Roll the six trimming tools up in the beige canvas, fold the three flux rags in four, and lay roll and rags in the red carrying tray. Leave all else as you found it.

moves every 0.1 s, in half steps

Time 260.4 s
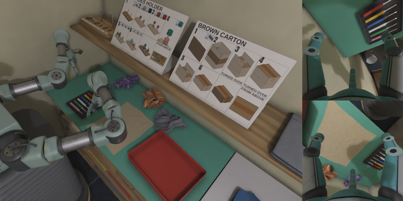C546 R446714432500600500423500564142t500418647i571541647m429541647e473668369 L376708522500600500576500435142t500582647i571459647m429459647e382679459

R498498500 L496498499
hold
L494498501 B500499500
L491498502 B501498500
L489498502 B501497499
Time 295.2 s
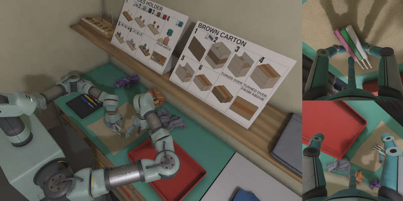C546 R502714398500600500429500570142t500418647i571541647m429541647e525668333 L457755437499600500571501570039t500534647i519484645m481484644e396697471

L500512498
L498510500
hold
Li495507497
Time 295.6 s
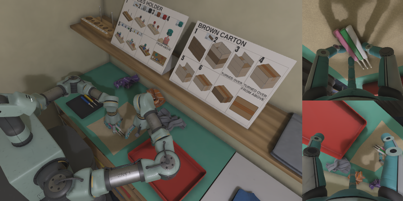C546 R502714398500600500429500570142t500418647i571541647m429541647e525668333 L458758437499600500571501570040t500534647i519484644m481484644e396698471

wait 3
Lt500490497i496505498m504506498
Lt500497499i499502499m501502499
Lt500501500i501500500m499500500
Lt500502500i502499500m498499500
Lt500503500i503498500m497498500
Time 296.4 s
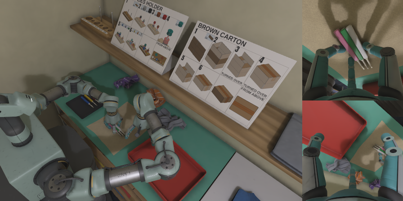C546 R502714398500600500429500570142t500418647i571541647m429541647e525668333 L458758437500600500571501570044t500537647i520483644m480483645e396699471

Lt500504499i505498500m495498500
Lt500507499i512496501m488496501
Lt500503500i512497502m488497502
hold
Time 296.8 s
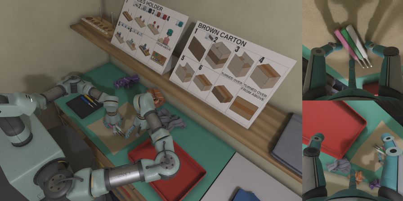C546 R502714398500600500429500570142t500418647i571541647m429541647e525668333 L458758437500600500571500570062t500542647i532480646m468480646e396699471

Li505499501m495499501
hold
Lt500499500
Li501500500m499500500
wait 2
L498492498t500501500i501500500m499500500
L498484498t500502500i502499500m497499500
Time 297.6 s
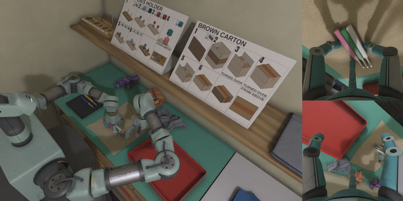C546 R502714398500600500429500570142t500418647i571541647m429541647e525668333 L458758437500600500571500570065t500541647i535479646m465479647e396698471

L498474500
L498466500t500503500i503498500m497498500
L493462505
L487458512t500504500i503498500m497498500
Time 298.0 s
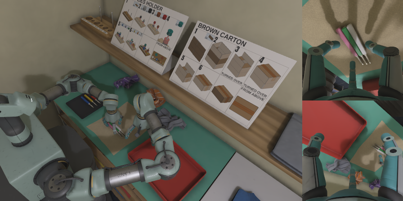C546 R502714398500600500429500570142t500418647i571541647m429541647e525668333 L458753437500600500571500570072t500544647i538478646m462478647e396696472

L469458530i503498500
L452456551t500503500i503498500m497498500
L432454574t500503500i503498500m497498500
L416456589t500504500i504498500m496498500
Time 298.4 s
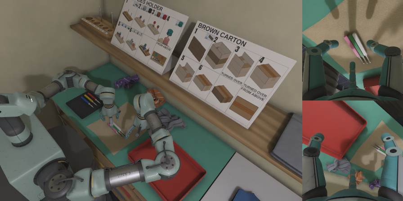C546 R503714398500600500429500570142t500418647i571541647m429541647e525668332 L452746444500600500571500570079t500548647i541476646m459476647e389690476

L408462597t500504500
L405470601t500504500i503498500m497498500
L411480596i503499500m497499500
L414490588t500503500i503499500m497498500
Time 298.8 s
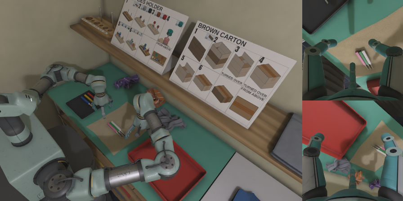C546 R502714398500600500429500570142t500418647i571541647m429541647e525668332 L439742459500600500571500570087t500552647i544474646m456474647e370685481

L419498583i502499500
L420502579500498500500t500502500i503498500m497498500
L420506579m498499500
L420510579502496500500t500503500i503498500m498499500
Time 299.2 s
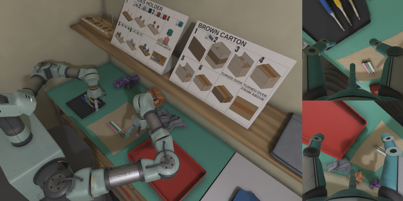C546 R502714398500600500429500570142t500418647i571541647m429541647e525668332 L424742474500600499571500571094t500555647i548472646m452472647e354684481

L420516579502496500500
L420520579502496500500t500503500i502499500m498499500
L420526579500496500500m498499500
L421530577500494500500i502499500m498499500
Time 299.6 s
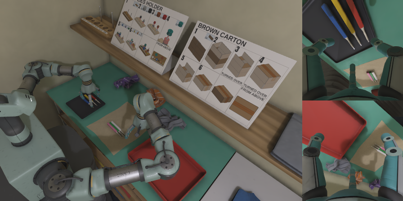C546 R502714398500600500429500570142t500418647i571541647m429541647e525668333 L412745488500600500569500572099t500558647i550471647m451471647e341684480

L431530565
L444524552
L465516530502498500500
hold
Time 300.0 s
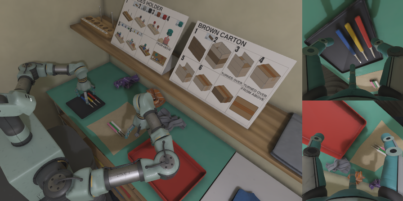C546 R502714398500600500429500570142t500418647i571541647m429541647e525668333 L402750498500600499567500574101t500558647i551470647m450471647e334685478

hold
hold
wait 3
L503496496
hold
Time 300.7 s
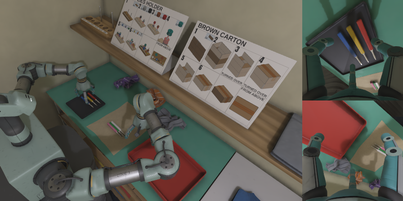C546 R502714398500600500429500570142t500418647i571541647m429541647e525668333 L401750498500600500567500574101t500558647i551470647m450471647e334685478

hold
hold
hold
L500502498
L500510498
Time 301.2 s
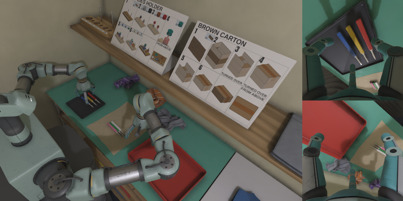C546 R502714398500600500429500570142t500418647i571541647m429541647e525668333 L402751498500600500567500574101t500558647i551470647m450471647e334685478

L502518500
L502522500
L500522500
L500520498
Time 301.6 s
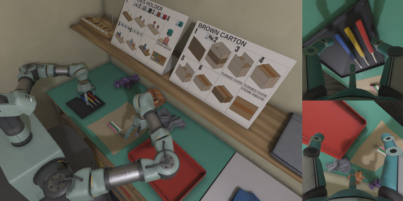C546 R502714398500600500429500570142t500418647i571541647m429541647e525668333 L402755499500600500567500574101t500558647i551470647m450471647e335687478

L500518498
L498514498
L498510498
hold
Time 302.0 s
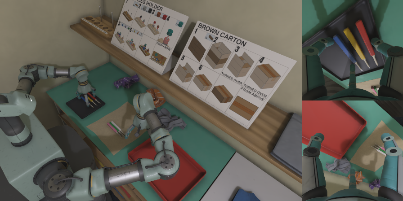C546 R502714398500600500429500570142t500418647i571541647m429541647e525668333 L402757499500600500567500574101t500558647i551470647m450471647e335688478

L500502498
hold
L500498498
Lm499500500
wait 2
Lt500495500i495503500m504503500
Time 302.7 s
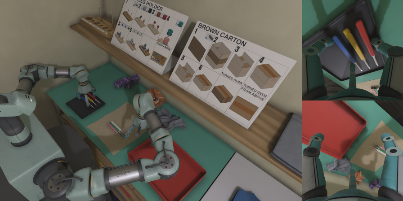C546 R502714398500600500429500570142t500418647i571541647m429541647e525668333 L402758499500600500567500574101t500558647i551470647m450471647e335688478

hold
Lm504503500
Li495503500m505503500
hold
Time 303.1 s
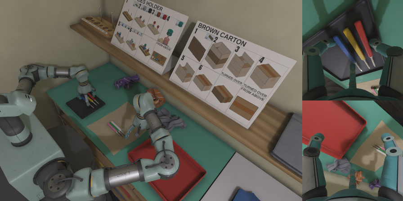C546 R502714398500600500429500570142t500418647i571541647m429541647e525668333 L402758499500600500567500574090t500554647i545474646m454474646e335688478

Lt500499499i495503500m505502500
Lt500498499i496503500m505502500
Lt500497500i496503500m505502500
Lt500495500i496502500m504503500
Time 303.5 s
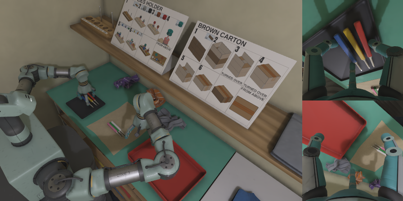C546 R502714398500600500429500570142t500418647i571541647m429541647e525668333 L402758499500600500567500574081t500551646i541477646m459476646e335688478

Lt500495500i496502500m504503500
Lt500495500i496502500m504503500
Lt500495500i496502500m504502500
Lt500495500i496502500m504502500
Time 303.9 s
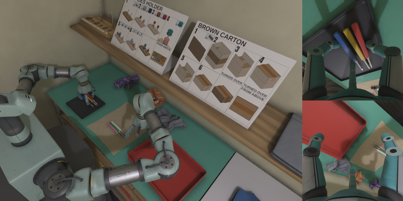C546 R502714398500600500429500570142t500418647i571541647m429541647e525668333 L402758499500600500567500574071t500544646i537479646m462478646e335688478

Lt500495500i496502500m504502500
Lt500495500i496502500m504502500
Lt500495500i496502500m504502500
Lt500495500i496502500m504502500
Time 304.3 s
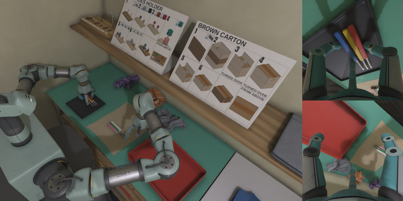C546 R502714398500600500429500570142t500418647i571541647m429541647e525668333 L402757499500600500567500574061t500538646i533481646m466480646e335688478

Lt500495500i496503500m504502500
Lt500495500i496503500m504502500
Lt500495500i496502500m504503500
Lt500501500i500500501m504503500
Lt500501500i501500500m504503500
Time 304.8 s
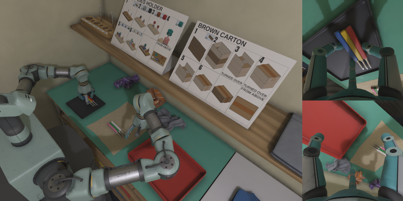C546 R502714398500600500429500570142t500418647i571541647m429541647e525668333 L402757499500600500567500574054t500535647i530482647m470482647e335688478

Li501500500m504503500
Lm501501500
Lt500496499i495503499m503503499
Lt500491498i489506497m508505497
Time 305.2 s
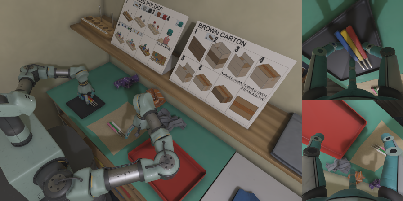C546 R502714398500600500429500570142t500418647i571541647m429541647e525668333 L402757499500600500567500574051t500535647i529483646m472483646e335688478

Lt500488496i485509495m513508495
Lt500488497i489508496
Lt500486496i493508497m509509497
Lt500487497i492508497m508508497
Lm507508497
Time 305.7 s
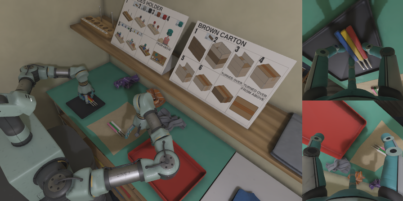C546 R502714398500600500429500570142t500418647i571541647m429541647e525668333 L402758499500600500567500574041t500534647i520484645m480484645e335688478

Li493508497
Li495508497
Lm505508497
Lt500487496
hold
Lm505509497
hold
Li496509497
hold
hold
Lm504509497
Lm504510497
Li496509497
Li494507497m507507497
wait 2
Lm506508497
Lm505508497
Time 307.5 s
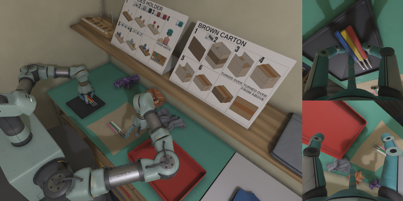C546 R502714398500600500429500570142t500418647i571541647m429541647e525668333 L402758499500600500567500574039t500534647i519484644m482484644e335688478

hold
hold
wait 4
L498494498
L498490498
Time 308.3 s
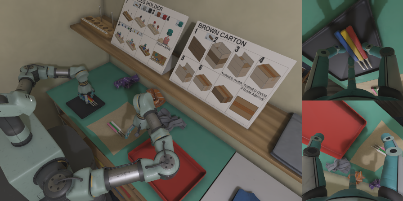C546 R502714398500600500429500570142t500418647i571541647m429541647e525668333 L402757499500600500567500574039t500534647i519484644m482484644e335688478

L498484498
L500478498
L500476498
L500474498i495508497
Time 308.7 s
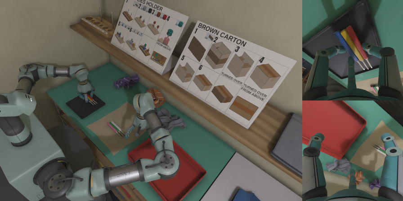C546 R502714398500600500429500570142t500418647i571541647m429541647e525668333 L402755499500600500567500574039t500534647i519484644m482485644e335687478

L501476496
L501476496
L500478498
L498482498
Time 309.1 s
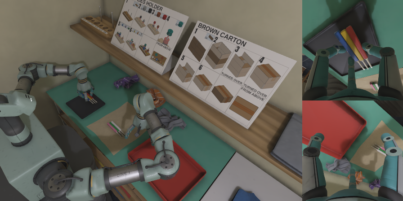C546 R502714398500600500429500570142t500418647i571541647m429541647e525668333 L402751499500600500567500574039t500534647i519484644m482485644e334686478

L498488498
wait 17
Li496508497
hold
hold
hold
hold
hold
hold
hold
hold
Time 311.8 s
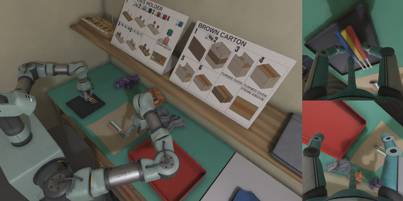C546 R502714398500600500429500570142t500418647i571541647m429541647e525668333 L402751499500600500567500574039t500534647i519484644m482485644e334685478

L511490486
L524484474
L542476456
L553470442
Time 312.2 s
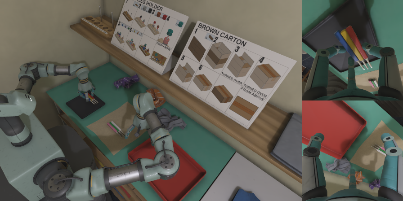C546 R502714398500600500429500570142t500418647i571541647m429541647e525668333 L406749494500600500567500574039t500534647i519484644m482485644e336685479

L563468432
L566470428
L567474426
L567478426
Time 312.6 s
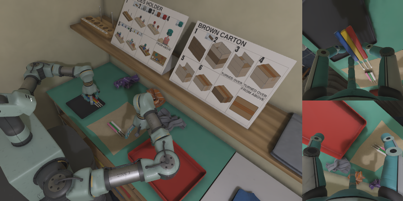C546 R502714398500600500429500570142t500418647i571541647m429541647e525668333 L416745483500600500567500574039t500534647i519484644m482485644e345684480

L567482426
L567486426
L567490424
L569496423
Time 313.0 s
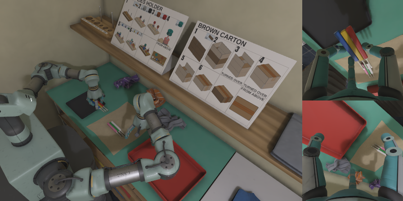C546 R502714398500600500429500570142t500418647i571541647m429541647e525668333 L427743471500600500567500574039t500534647i519484644m482485644e356685481

L575500416
L578506410498502500500
L583510405500504500500
L583512405500504500500
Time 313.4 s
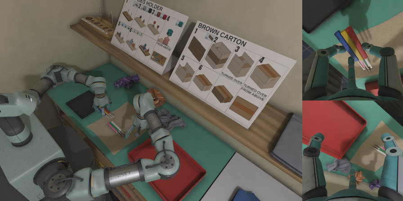C546 R502714398500600500429500570142t500418647i571541647m429541647e525668333 L440744457500600500568500573039t500534647i519484644m482485644e372687480

L583516407500506500500i496509497
L578518410
L568518418500504498500
L557518430500504498500i495507497
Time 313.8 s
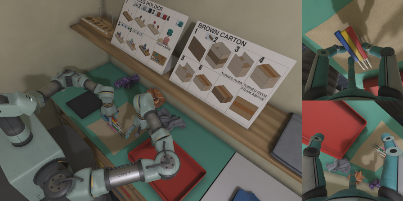C546 R502714398500600500429500570142t500418647i571541647m429541647e525668333 L453747443499600500570500572039t500534647i519485644m482485644e389690476

L544518448
L530516465
L514514481
L506514491
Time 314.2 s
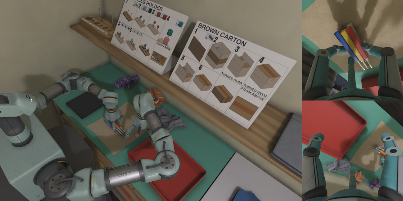C546 R503714398500600500429500570142t500418647i571541647m429541647e525668333 L458750437500600500571500571039t500534647i519484644m482485644e397693472

L499512496
L498512500
L498510500
L498510500
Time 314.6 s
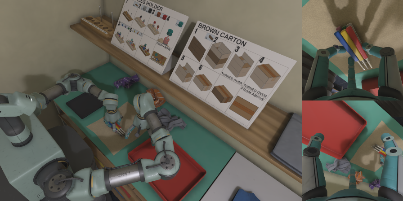C546 R502714398500600500429500570142t500418647i571541647m429541647e525668333 L458753437500600500571500571039t500534647i519484644m482485644e397694472

L498508500
L498506500
L498504500
Li496508497
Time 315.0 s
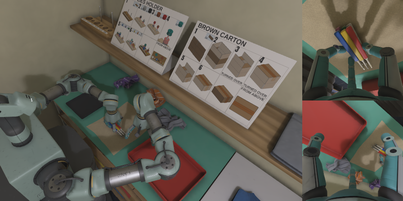C546 R502714398500600500429500570142t500418647i571541647m429541647e525668332 L458754437500600500571500571039t500534647i519484644m482485644e397695471

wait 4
L496498499
L496498501
hold
hold
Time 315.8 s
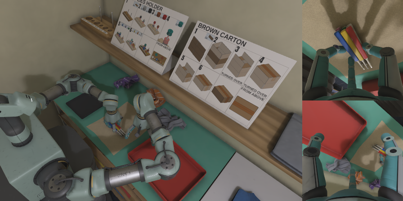C546 R502714398500600500429500570142t500418647i571541647m429541647e525668333 L458755437500600500571500571039t500534647i519484644m482485644e396696472

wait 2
Lt500488497i495507498m505507498
Lt500494499i498504499m502503499
Lt500501500i501500500m499500500
Lt500501500i501499500m498499500
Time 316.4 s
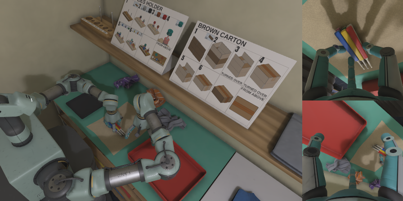C546 R502714398500600500429500570142t500418647i571541647m429541647e525668333 L458755437500600500571500571041t500536647i520484644m481484644e396696472

Lt500502500i503499500m497499500
Lt500503500i504498500m496498500
Lt500505500i510496501m490496501
Lt500503499i510497501m490497501
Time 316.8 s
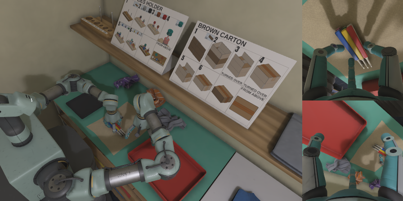C546 R502714398500600500429500570142t500418647i571541647m429541647e525668333 L458754437500600500571500571050t500540647i524482645m477482645e396696472

Lt500500499i509499502m491498502
Lt500498500m494500501
Li503500501
hold
hold
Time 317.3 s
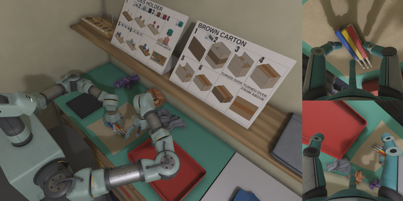C546 R502714398500600500429500570142t500418647i571541647m429541647e525668333 L458754437500600500571500571061t500539647i533480647m467481646e396696472

hold
R496498497t500501500i499499500m501499500 L498490498
R495500497t500506502i492496503m508496503 L498482498
R493502494t500503500i498499500m502499500 L498470500
R491506494t500507502i490495503m510495503 L498464500
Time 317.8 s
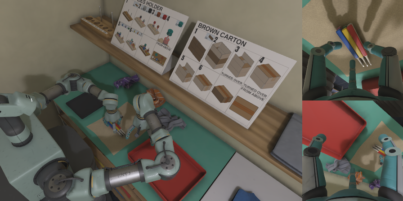C546 R502714397500600500429500570138t500422648i566538648m434538648e525668332 L458752437500600500571500571061t500539647i533480647m467481646e397694472

R489508494t500500499i501500498m499500498 L498462500
R485510493t500505501i494496502m506496502 L496466499
R483510494t500517503i478487503m522487503 L496474499
R483512494500498500500t500503498i500500498m500500498 L494480499500498500500t500498500i499501500m501501500
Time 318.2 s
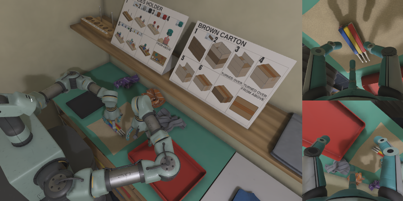C546 R500716397500600500429500570109t500434650i552530651m448530651e525670332 L458747437500600500571500571061t500539647i533480647m467481646e397691472

R480512496t500498497i505503496m495503496 L490486500500494500500t500499500i500501500m500501500
R476514497500494500500t500496498i506503498m494503498 L486488499500490500500t500499500i499501500
R474516499500492500500t500515502i482490501m518490501 L480490498500486500500
R471518500500490500500t500505500i498499499m502499499 L476490499500482500500t500499500m501500500
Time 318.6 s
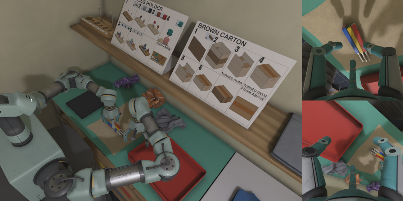C546 R497719396500600500427500568103t500438649i550529649m450529649e525672333 L456745437500600500566500575059t500538647i532481647m467481646e396690473

R469520500500490500500i502501498m498501498 L472492498500478500500
R467520501500488500500t500503499i502501499m498501499 L468492497500476500500t500499500e478518506
R465520501500488500500t500499499i501500499m499500499 L464492497500474500500e476516507
R465522503500486500500t500504500i493496500m508496500 L462492496500472500500t500499500i499500500
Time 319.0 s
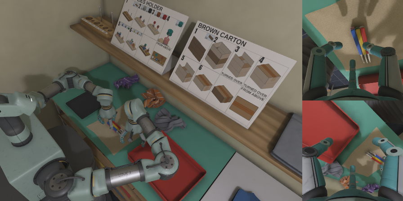C546 R492723397500600500422500563107t500438647i553531647m447531647e524674335 L451744437500600500556500583058t500537647i532481647m468481646e392692474

R463524502500486500500t500515500i479488499m521488499 L462494496500470500500m501501500
R462524504500484500500t500504499i497499499m503499499 L462494496500470500500m500500501
R460524504500486500500t500507499i494497499m506497499 L462494496500470500500i499501500m501501500
R460524504500486500500t500497500i506504500m494504500 L462494496500470500500t500499500m501500500
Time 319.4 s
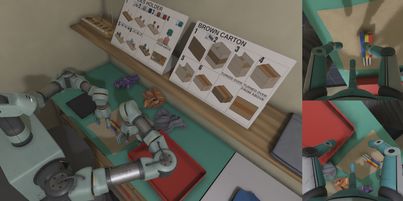C546 R486727397500600500417500556086t500447646i543525647m457525647e524677339 L445744437500600500541500591056t500536647i531482647m468482647e388693476

R463524502500486500500t500499500i504502500m496502500 L464496495500470500500m501501500
R465522503500486500500t500501500i502501500m498501500 L464496495500470502500
R465524501500486500500i496497500m504497500 L469498493500472500500i499500500m501501500
R465524501500488500500t500508500i487492499m513492499 L471496494500476500500t500499500
